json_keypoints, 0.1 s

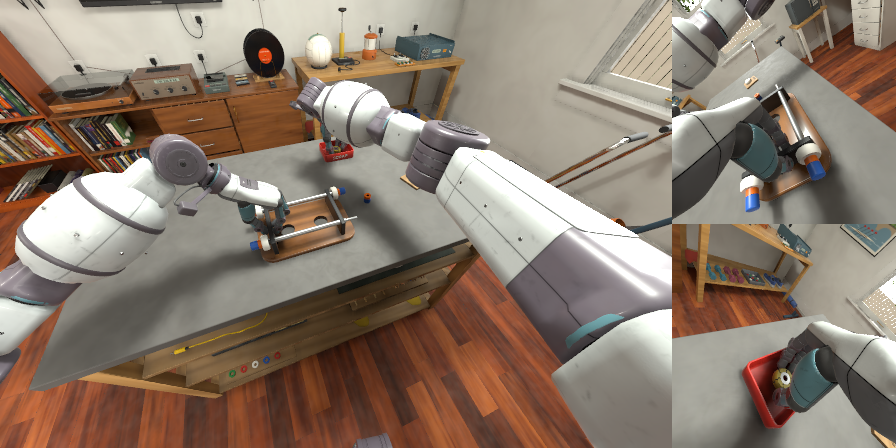R 1023 -193 30, -4 -4 -100, 65 -76 0, 36, tips 20 30 153, 34 86 154, 9 86 155. L 628 71 61, 0 0 -100, -14 99 0, 7, tips 22 -43 153, 30 -70 155, 6 -72 154. Camera 220 -17 519, 63 -14 -76, -22 -98 0
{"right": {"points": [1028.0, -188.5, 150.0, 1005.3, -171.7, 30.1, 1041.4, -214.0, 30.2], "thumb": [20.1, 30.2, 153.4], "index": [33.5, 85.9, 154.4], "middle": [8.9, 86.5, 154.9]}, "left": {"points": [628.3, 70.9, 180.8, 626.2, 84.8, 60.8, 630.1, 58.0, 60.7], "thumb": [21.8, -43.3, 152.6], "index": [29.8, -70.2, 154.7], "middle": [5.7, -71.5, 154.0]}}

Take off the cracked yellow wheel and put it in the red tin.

{"right": {"points": [1028.0, -188.5, 153.0, 1004.1, -170.3, 33.1, 1042.5, -215.4, 33.2], "thumb": [20.1, 28.2, 153.3], "index": [33.5, 87.6, 154.4], "middle": [8.9, 89.5, 154.9]}, "left": {"points": [628.4, 70.9, 180.7, 626.8, 81.4, 60.7, 629.7, 61.6, 60.6], "thumb": [23.6, -57.9, 147.8], "index": [29.2, -58.5, 150.5], "middle": [6.2, -67.6, 152.1]}}
